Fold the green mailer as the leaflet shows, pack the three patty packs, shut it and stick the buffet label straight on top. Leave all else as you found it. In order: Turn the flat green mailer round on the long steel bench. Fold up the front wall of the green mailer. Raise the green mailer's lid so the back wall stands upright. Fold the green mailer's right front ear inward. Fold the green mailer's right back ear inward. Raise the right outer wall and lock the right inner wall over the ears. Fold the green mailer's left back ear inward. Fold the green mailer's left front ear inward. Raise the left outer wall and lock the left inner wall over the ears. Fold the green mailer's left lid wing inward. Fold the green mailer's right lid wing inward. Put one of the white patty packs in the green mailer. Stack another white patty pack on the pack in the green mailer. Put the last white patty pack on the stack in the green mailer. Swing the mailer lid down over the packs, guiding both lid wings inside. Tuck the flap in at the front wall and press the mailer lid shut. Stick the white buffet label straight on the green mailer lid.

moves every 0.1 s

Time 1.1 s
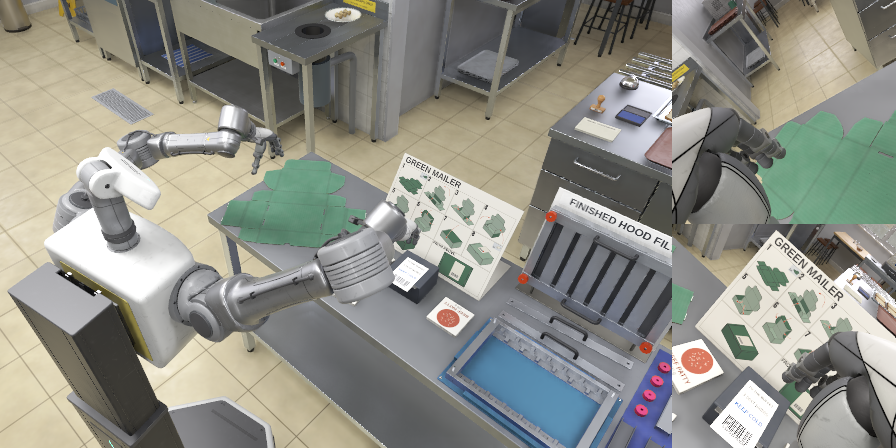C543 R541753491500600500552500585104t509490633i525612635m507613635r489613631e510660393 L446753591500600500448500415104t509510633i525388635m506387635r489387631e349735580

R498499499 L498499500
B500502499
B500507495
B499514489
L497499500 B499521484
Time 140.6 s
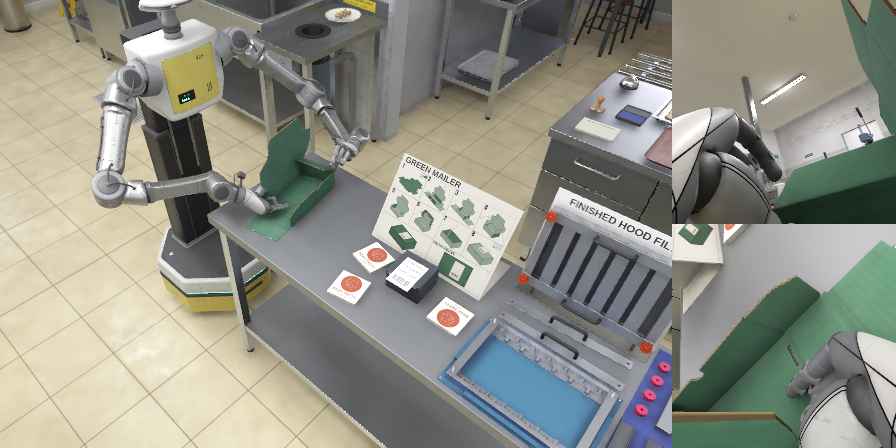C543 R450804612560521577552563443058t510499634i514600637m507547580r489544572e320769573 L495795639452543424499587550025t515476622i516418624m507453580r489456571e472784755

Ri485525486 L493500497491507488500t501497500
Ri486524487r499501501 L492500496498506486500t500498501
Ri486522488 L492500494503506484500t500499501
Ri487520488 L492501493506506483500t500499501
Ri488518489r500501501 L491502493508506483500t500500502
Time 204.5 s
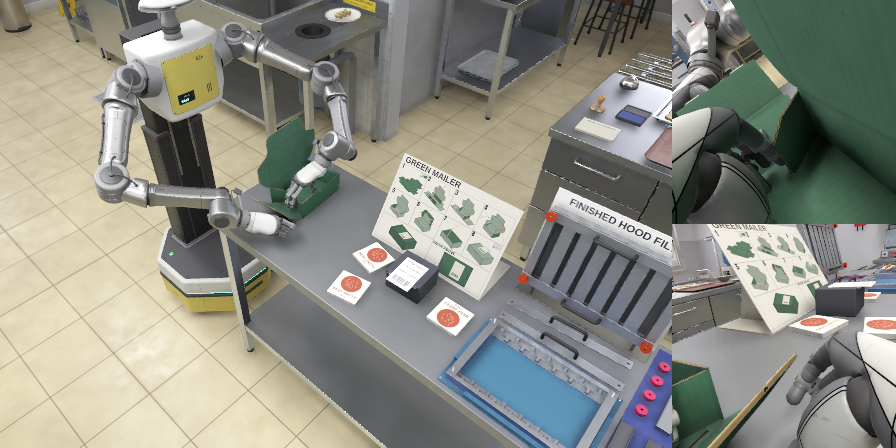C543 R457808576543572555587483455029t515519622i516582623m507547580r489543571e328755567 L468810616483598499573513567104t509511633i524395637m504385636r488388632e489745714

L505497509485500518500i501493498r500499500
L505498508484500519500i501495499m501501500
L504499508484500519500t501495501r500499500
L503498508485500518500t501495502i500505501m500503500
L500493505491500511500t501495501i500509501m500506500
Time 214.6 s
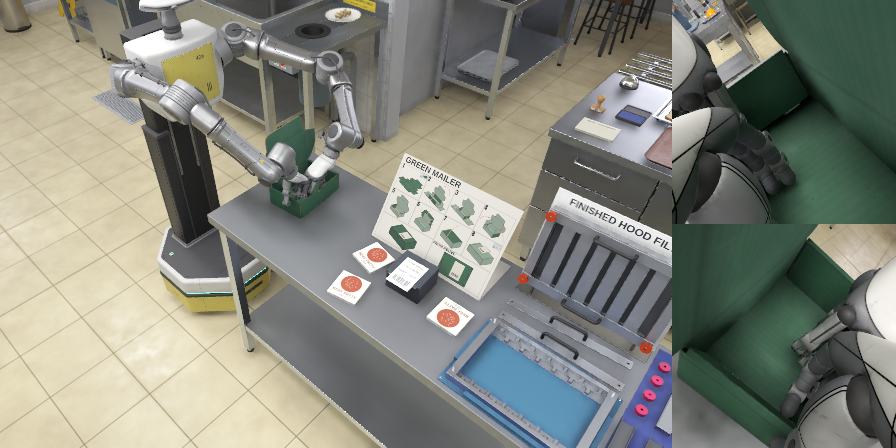C543 R462804600487596475555528579008t517533621i519566622m507548572r489545564e389698589 L480811627494600505567500574042t514480633i524422635m506421633r489418631e493737721

R498506500509501493500t501518495i502485493e478524476
R497506499511501492500t501519495i502485493m500500499e476528475
R497506499511501492500t501519495i503485493
R498507499511502492500t501519495i503484492m500500499r500501499
R498507500511502492500t501519495i503483491 Lt500494500
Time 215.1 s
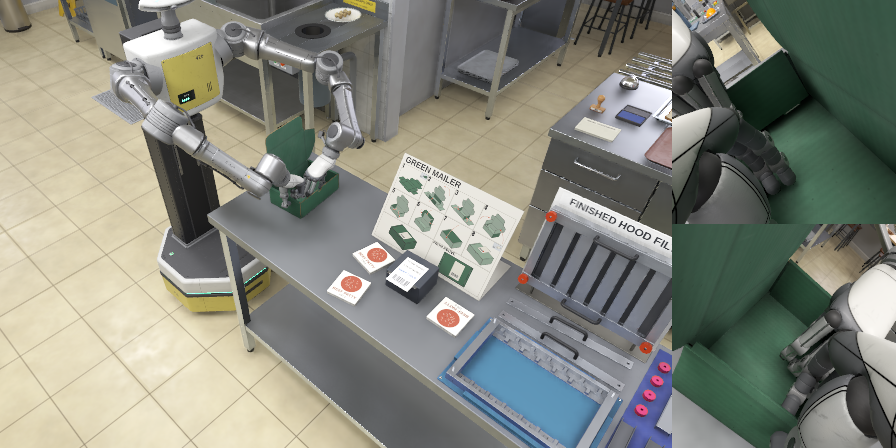C543 R462804600500600492559506580005t517535620i519564622m507548570r489546562e377708578 L480811627495600505567500574042t514480633i524422635m506422633r489418631e493737721

R498507500511502491500t501520495i503482491m500500499 Lt500494500
R498507500510502492500t501521494i504482490 Lt500494500i500499500
R498507500507501495500t501521493i504482489m500500499r500500499 Lt500494500
Rt502522492i503481488 Lt500494500
Rt502522491 Lt500494500
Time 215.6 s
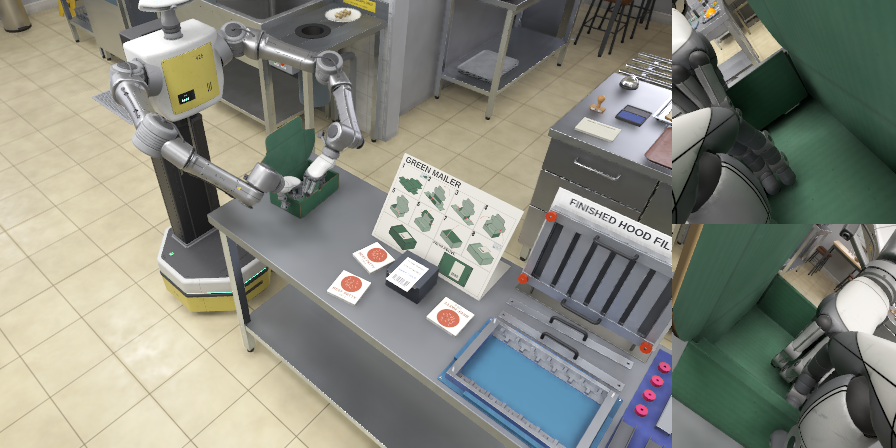C543 R462804600509600502560492579004t517536620i519564622m507549569r489546561e369716572 L480811627495600505567500574042t514480633i524422635m506422633r489418631e493737721

Rt502523491i504480488 Lt500493500
Rt502524491m500499500 Lt500493500
Rt502524491r500501499 Lt500493500i500501500
R500509501500500502500t502524491 Lt500493500
R500512501498500504500t502523491m500500499 Lt500493500
R499515501496500504500t502523491 Lt500493500
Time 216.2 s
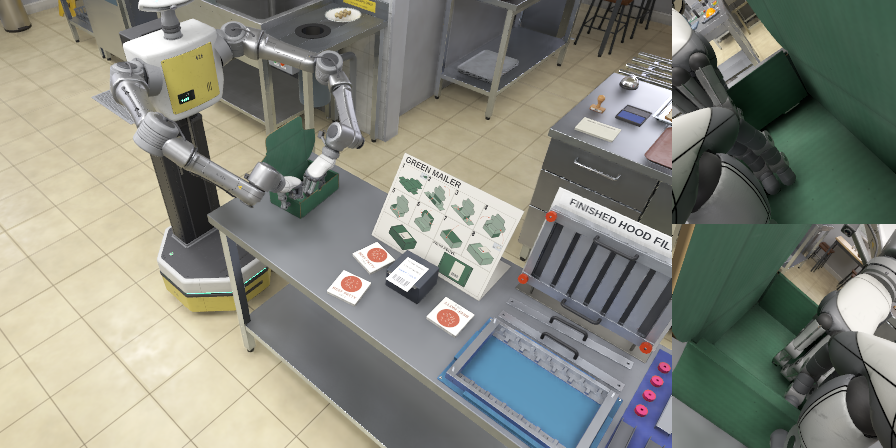C543 R462805600507600500561496579003t518537620i520563622m507549567r489547560e371715573 L480811627495600505567500574042t514480633i524422635m506422633r489418631e493737721

R499517501496500504500t502523491 Lt500493500
R499518500497500505500t502523492 Lt500494500i500499500
R498520499497500505500t502523492 Lt500494500
R498521499497500505500t502523493 Lt500494500
R497521499497501505500t502523492 Lt500494500
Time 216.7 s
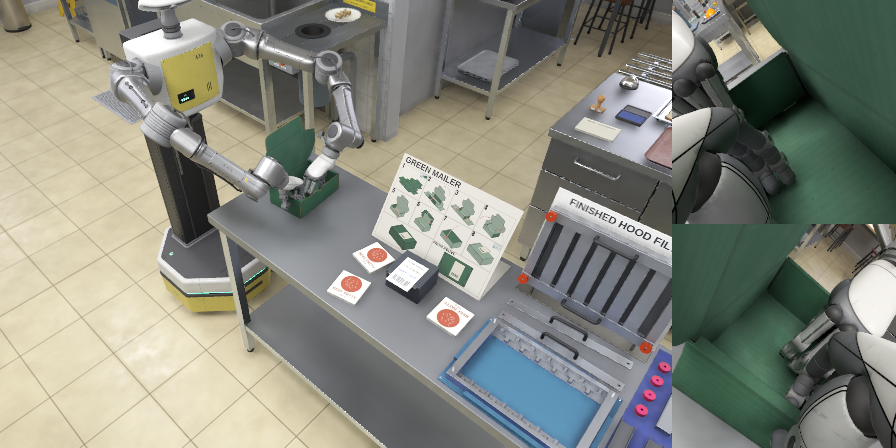C543 R462806599500600491561507579002t518537619i520559620m507550565r489547560e377710577 L480811627495600505567500574042t514480633i524422635m506421634r489418631e493738721

R497521498497501505500t502523493
R496522498497500504500t502523492 Lt500494500i500501500
R496521498499500503500t502523493 Lt500493500
Rt502523492i502486492 Lt500494500
Rt502523493 Lt500494500
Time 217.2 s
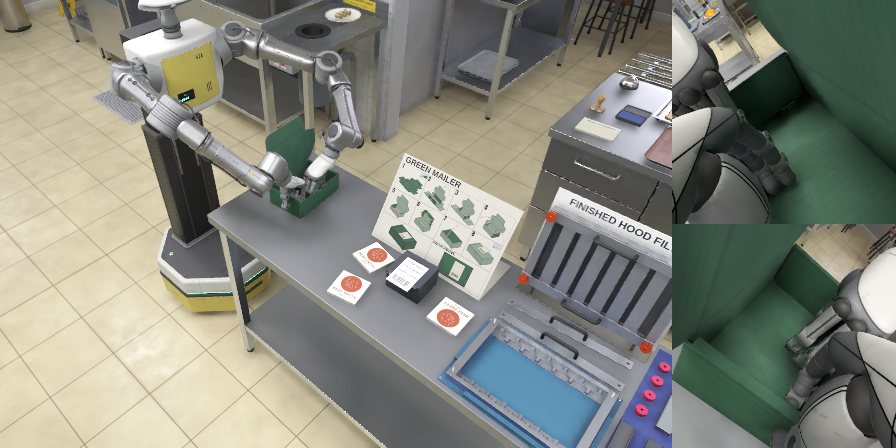C543 R461806599495599485561515578000t518537619i521558619m507549564r489547560e381706580 L480811627495600505567500574042t514479633i524423635m506421634r489418631e492738721

Rt502523493
R496520498503500501500t501521494i501488493
R496521498506500499500t501517496i501491496 Lt500494500i500499500
R496522499509500496500t501515497i500493497 Lt500495500
R497523499510500495500t501513498i498495498 Lt500495500
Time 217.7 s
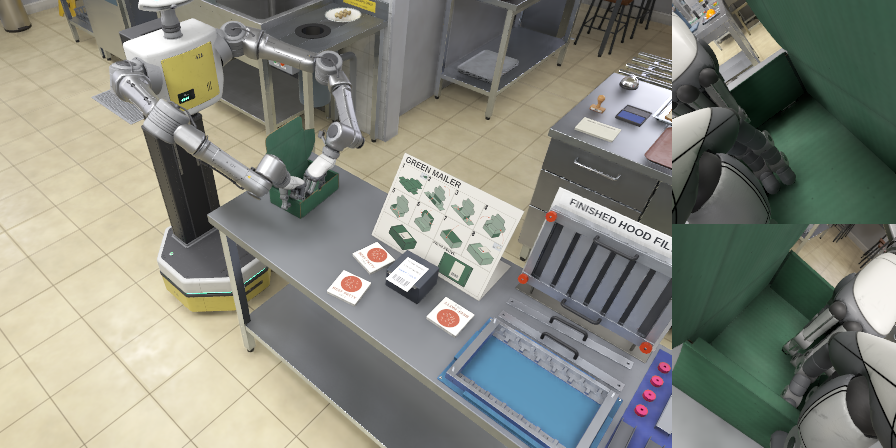C543 R462806600499599490561509579002t517535619i522556619m507549563r489547560e378709578 L480811627495600505567500574042t514479633i524422635m506421634r489418631e492738721

R497523500511500494500t501513498i499497498 Lt500494500
R497524500512500493500t501513498i499499499 Li500501500
R497524500512500493500t501514498 Lt500493500
R497523500512500493500t501514498i500500499 Lt500493500
R497524501512500493500t501515497 Lt500493500
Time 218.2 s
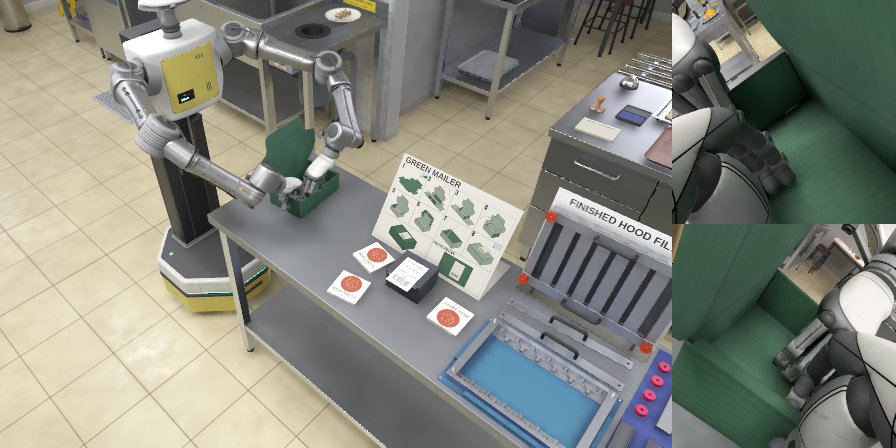C543 R462806601509599504561491579007t516530621i520558619m507549564r489547560e371718573 L480811627495600505567500574042t514480633i524423635m506421634r489418631e492738721

R497524501510500495500t501515497i500499499
Rt501516497
Rt501516497 Lt500494500i500499500
Rt501516497 Lt500495500
Rt501516497 Lt500495500
Rt501516497 Lt500495500
Rt502518496i501496498m500499504 Lt500494500
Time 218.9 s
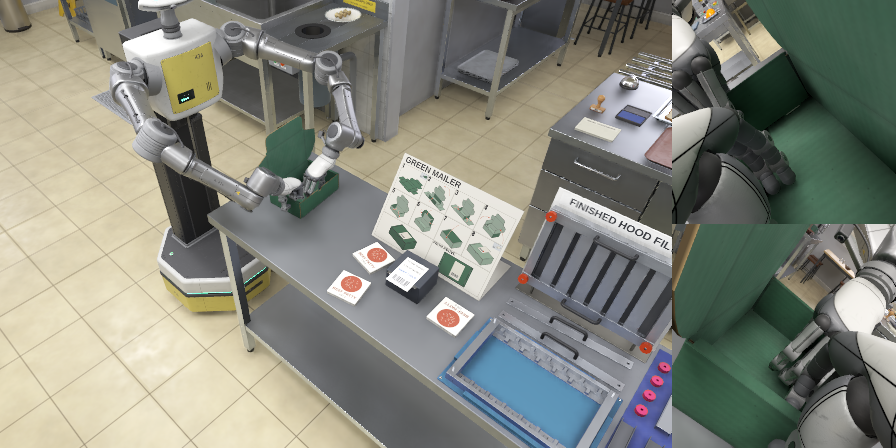C543 R463806601512599507561487579009t516529621i520559619m507550564r489547560e369721572 L480811627495600505567500574042t514480633i524422635m506421634r489418631e492738721

R497522500504500500500t503527492i502489494r500499501 Lt500494500
R497520500503500500500t503530490i503485492r500499500 Li500501500
R497517500502501501500t503530490i503486492 Lt500494500
R497515499502501501500t503530489i502490493r500500499
R497514500t503529489i502492494
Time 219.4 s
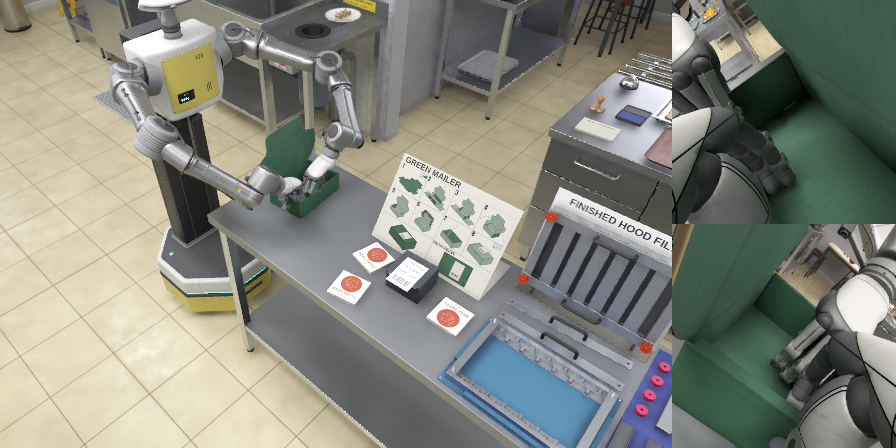C543 R462806601510599504561491579004t517532622i521553618m507550565r489546560e369719572 L480811627495600505567500574042t514480633i524423635m506421634r489418631e493738721

Rt503529488
Rt503529488
Rt503529488
R497515500t503529488 Lt500495500i500499500
R497519500t503529488 Lt500495500
R497522500t503529488 Lt500495500
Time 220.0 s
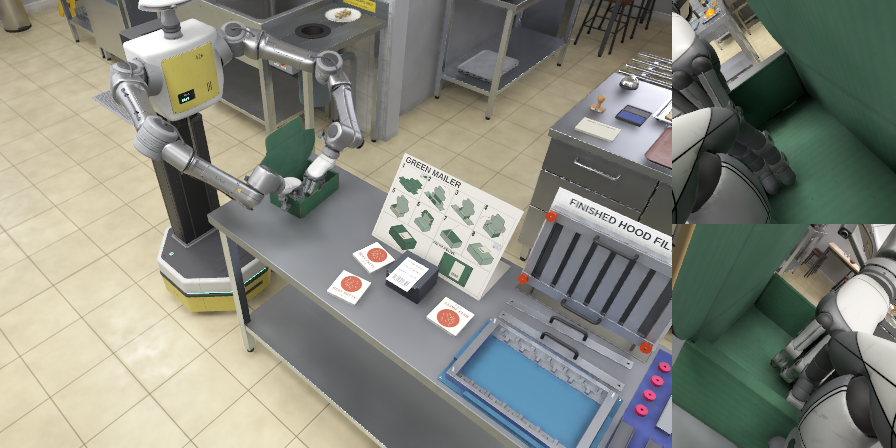C543 R462806600510599504561490579004t517532622i521553618m507550566r489546560e369719572 L480811627495600505567500574042t514480633i524422635m506421634r489418631e493737721

R497525500504500500500t503529488 Lt500494500
R497526500t503529488 Lt500494500
R497525501502500502500t503529488 Lt500494500i500501500
R497524501500500503500t503529489 Lt500494500
R498524501500500504500t503528489 Lt500494500
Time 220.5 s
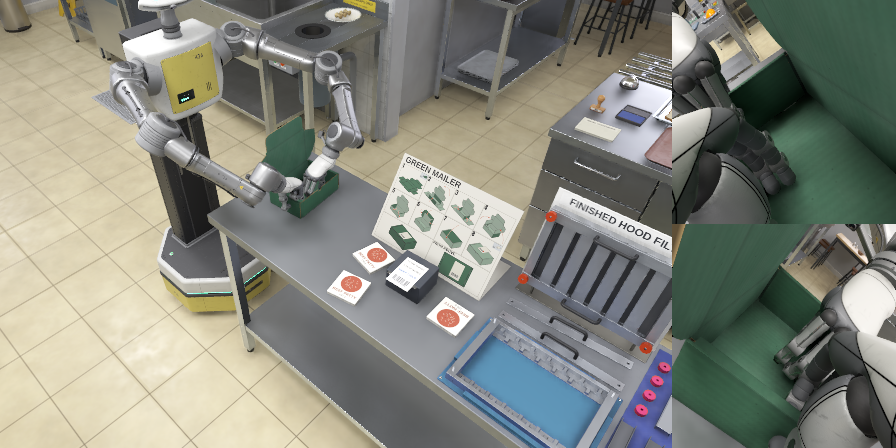C543 R462806600508600500561495579003t517532621i521553618m507550565r489546560e371717573 L480811627495600505567500574042t514480633i524422635m506421634r489418631e492738721

R498524501500500504500t503528490 Lt500494500
R498523501499500505500t503528490m500499503
R498523501498500505500t503528490 Lt500494500i500499500
R498523501498500505500t503527490 Lt500494500
R497522501498500504500t503527490 Lt500495500
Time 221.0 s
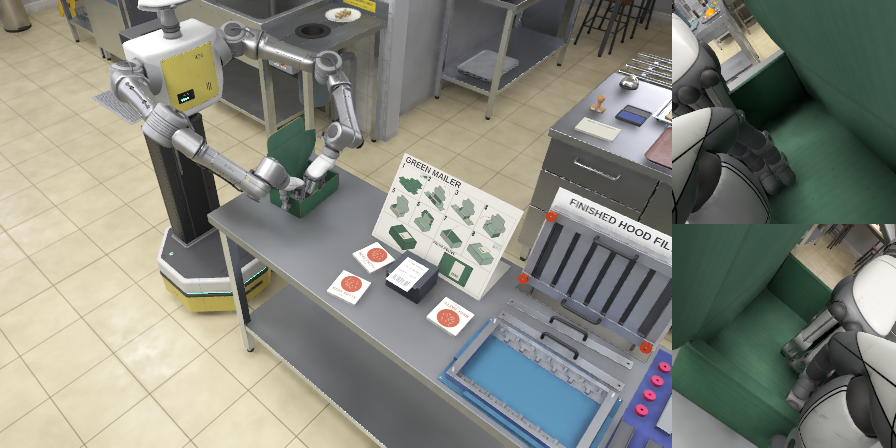C543 R462807600500600491561507579003t517533620i521554617m507549563r489546560e377711577 L480811627495600505567500574042t514480633i524422635m506421634r489418631e492738721

R497522501500500503500t503527491 Lt500494500
Rt503527491 Lt500494500
R497521501t503526491 Lt500494500
Rt503526491i502490495 Lt500494500
R501502499500500500500t502521494i502492496m500500504 Lt500494500
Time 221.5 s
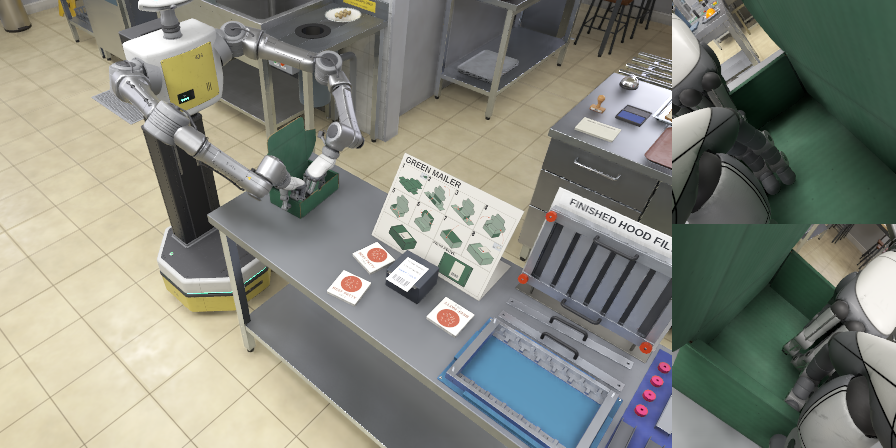C543 R462807600498599489561510578002t517533620i521555617m507549563r489546560e378710578 L480811627495600505567500574042t514480633i524422635m506421634r489418631e493738721

R499508499501500501500t501508498i501497498m500500502
R498515501503500500500t500498500i500499499m500500499
R496512502i500500499 Lt500493500i500501500
R496505500t500499500 Lt500493500
R496498499i500502500 Lt500494500
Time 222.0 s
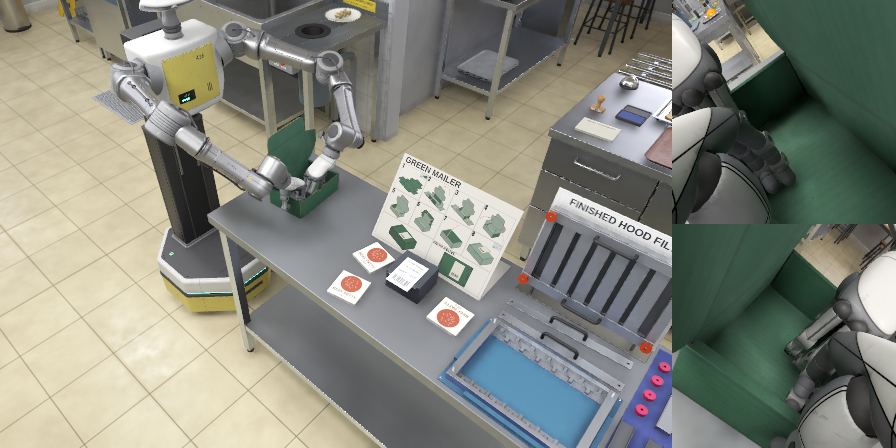C543 R462807600497599489560510579005t517531620i521556617m507549563r489546560e378709578 L480811627494600505567500574041t514479633i524422635m506420634r489418631e493737721

R496492499502501500500t499498500i499505501m500499502r500500501 Lt500494500
R498481499t499493501i498512503m500499503r500499504
R500471498503500499500t498489502i497521505m500498509r500499506 Lt500495500i500499500
R499471498507500497500t498487505i497520505m500499513r500499506 Lt500495500
R496476498511500496500t498488507i498516506m500499510r500499506 Lt500495500
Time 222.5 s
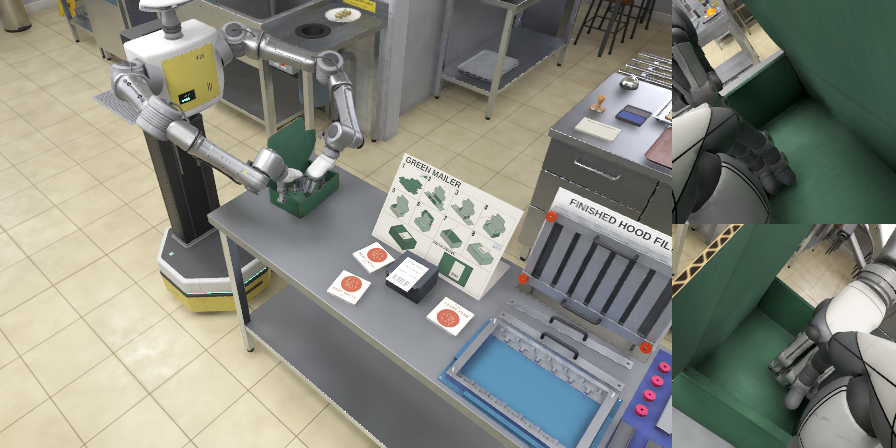C543 R461796600500600496561503579028t514519624i517579623m507547574r489545566e374704576 L480811627494600505567500574042t514479633i524422635m506421634r489418631e493737721

R487483493513501494500t498489509i499512507m500500507r500499505 Lt500495500
R479487487514502493500t498492505m500500504r500499504 Lt500494500i500501500
R468492481513504492500t500497501 Lt500494500
R461494477512505492500t500499499 Lt500493500
R457496475511505491500t501503498 Lt500493500
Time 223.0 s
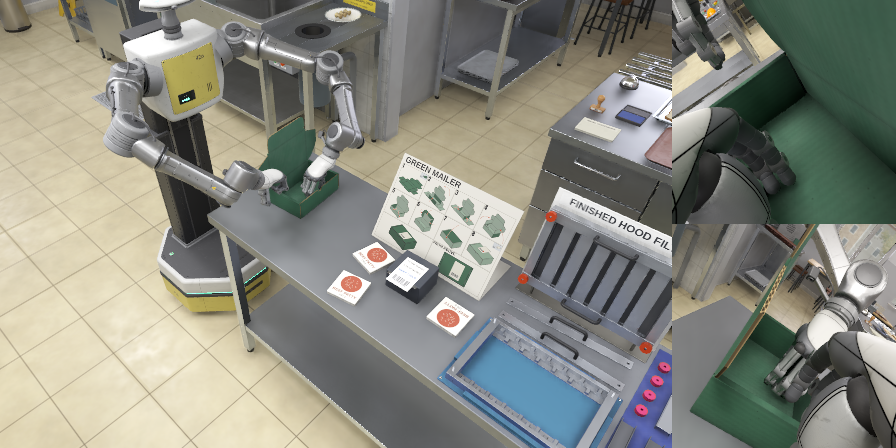C543 R447789592513598517564478574041t512511630i516589629m507547580r489544571e352710565 L480811627494600505567500574042t514480633i524423635m506421633r489418631e493737722

R456496477510505492500 Lt500494500
R456496486509506492500
R456494498509507493500 Lt500494500i500499500
R457494512508508493500 Lt500494500
R460494521506508494500
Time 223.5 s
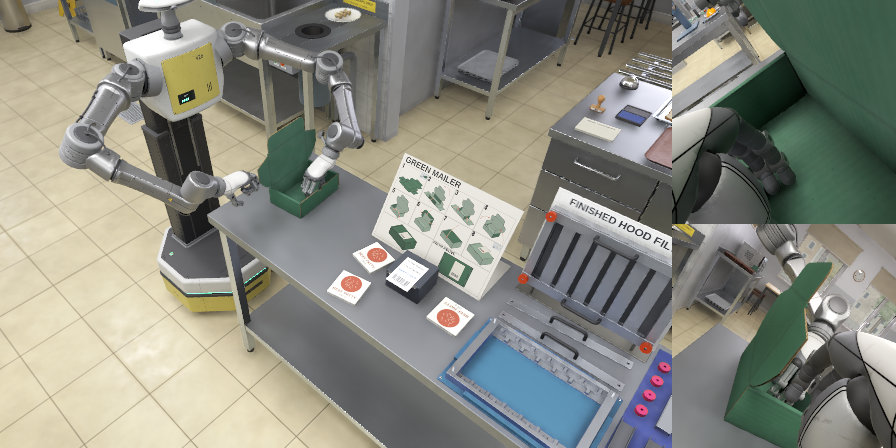C543 R425786591530591528568459561038t513513628i516589629m507547580r489544571e320717560 L480811627495600505567500574042t514480633i524422635m506422633r489418631e493737722

R472495525505507496500 Lt500494500
R487496525504505497500
R505499524 Lt500493500
R517500521 Lt500493500
R525500508500496500500 Lt500493500
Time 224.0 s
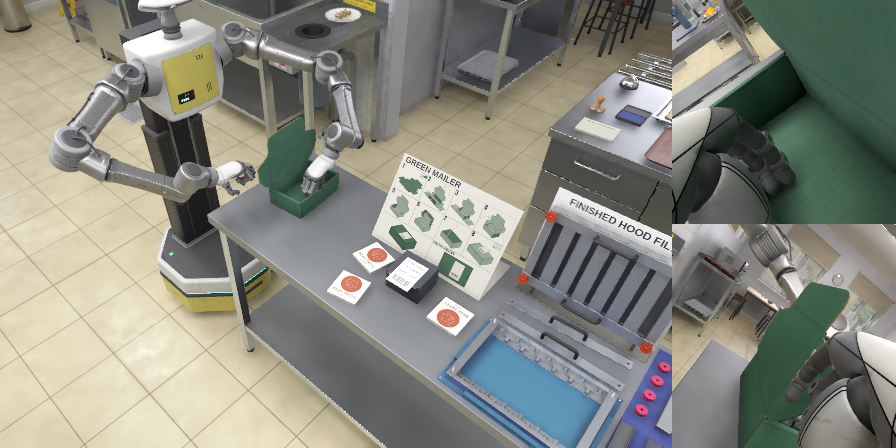C543 R424784602534589530569454555038t513513628i516589629m507547580r489544571e310720561 L480811627495600505567500574042t514480633i524422635m506422633r489418631e493737721

R528501493500491500500
R531501486500486500500
R535501489500484500500m500500501e554501501
R538501499500483500500e560503504
R538501509500482500500m500501502e563503508
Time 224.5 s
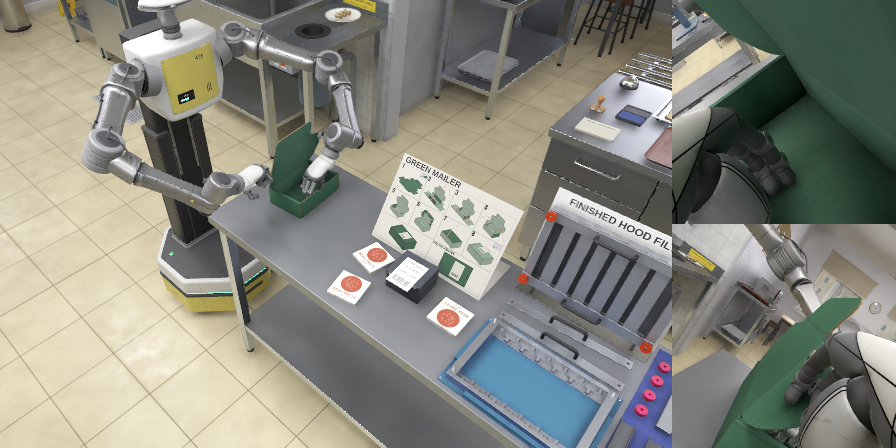C543 R438784598527588538555453569037t513513628i517586629m507546580r489544571e334721561 L480811627495600505567499575042t513481634i524422635m506422633r489418631e493737721

R533501517500481500500i499503500 Lt500494500m500498502
R528500521499483500500i498506500m500501500
R511500510499494501500i498508500m500500499
R493500495499507501500i499507500
R479500485499514500500
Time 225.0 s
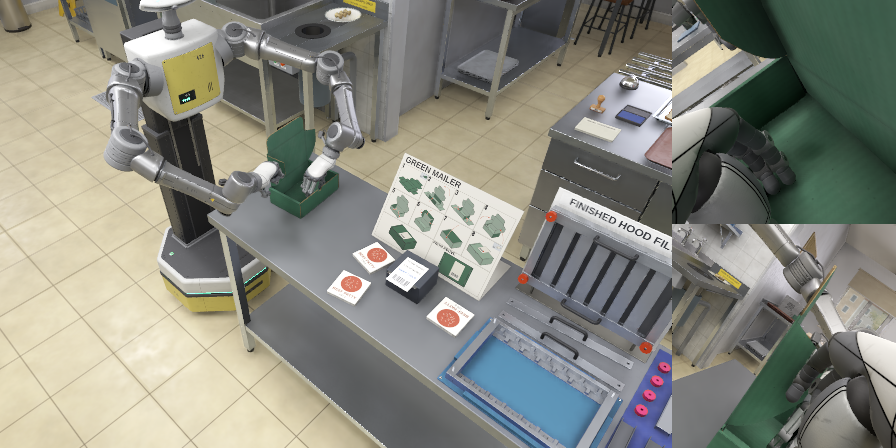C543 R445784602522588541545453576039t513513628i515590629m507547580r489544571e348722564 L480811627494600505567500574042t514480633i524422635m506421634r489418631e493737721

R474500485500515500500
R472501490500515501500
R472501494500514501500i500499501 Lt500495500
R481500498500509500500i501498500
Ri501497500 Lt500495500
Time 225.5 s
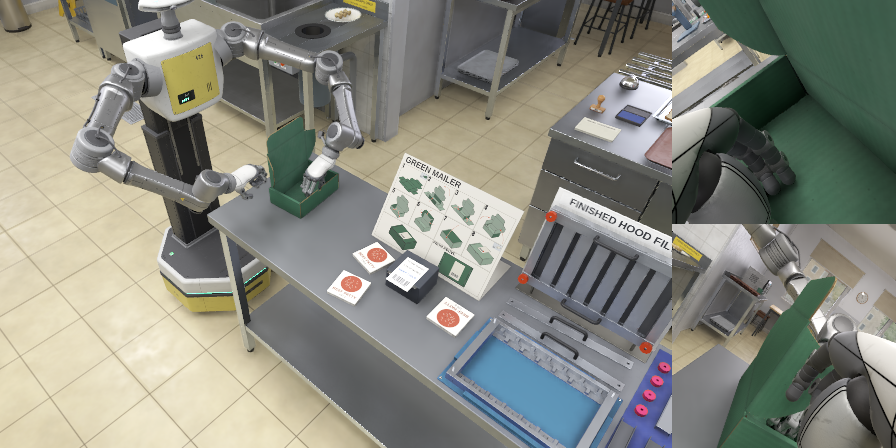C543 R433784598530589535561454565039t513513628i516590630m507547580r489544571e326720560 L480811627495600505567500574042t514480634i524422635m506422634r489418631e493737722

hold
R502501500i500499500
R501501499499500501500t500501499i500498499
R504505490495496503500t501504495i500495495 L498509503t500497500i500498500m500497501r500499500
R509510480491492506500t502507494i500492494 L498501502t500500501i500495501m500494502r500497500
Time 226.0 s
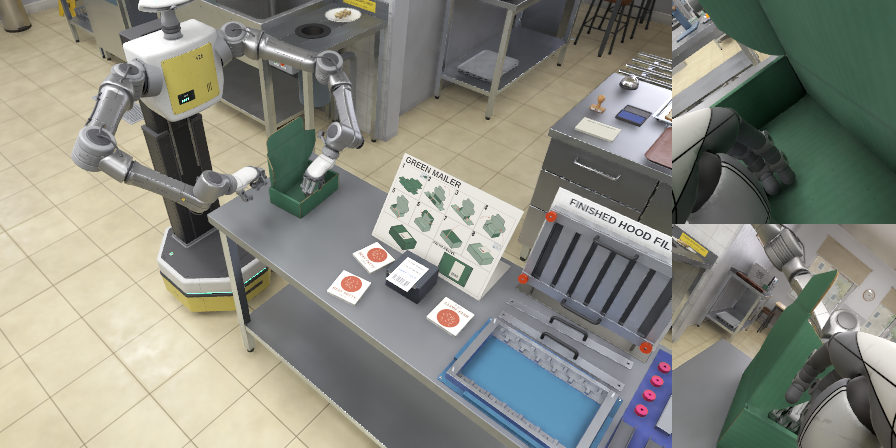C543 R434786594527591533559458569034t514516625i517585626m507547580r489544571e328719560 L480811627494600505567500574043t514480634i524421635m506422634r489418631e493737722

R518511478489489507500t502509496i501491496 L498492500t499503501i500493501m500493502r500496500
R525509483490489507500t502508498i501490499 L498482500t499504500m500492501
R533506490491489505500t501506499i501490500 L499466500
R540505498493490504500t501504500i501489500 L501454501m500499500
R539504513495493502500t501503500i501495500 L505454506499499501500
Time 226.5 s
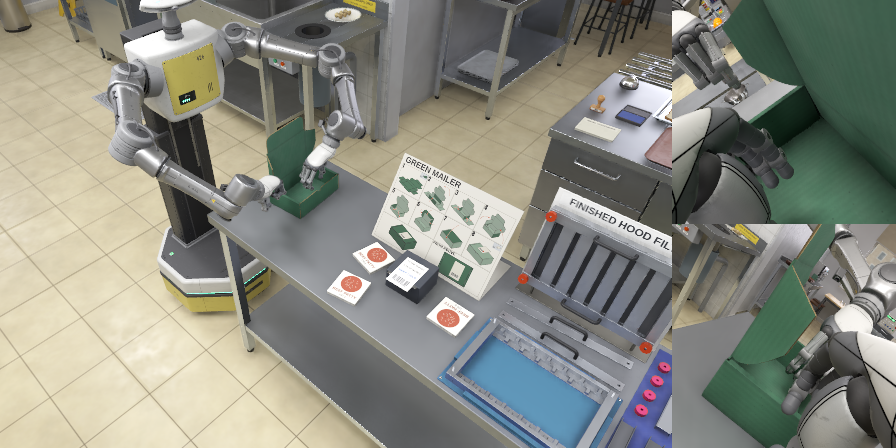C543 R450791588512597523548474584016t516526622i518569624m507547580r489544571e353717565 L480796626493600504567502574054t513484634i525415636m506414635r488414631e494730723

R535503527497496501500t501505500i501495500 L511463513497498501500
R531502537 L518476525495497501500
R529501541t501505500i500498500e532502515 L525488535493497501500
R527501542t501505500 L529497542492496501500
R526502541 L530500544492495502500
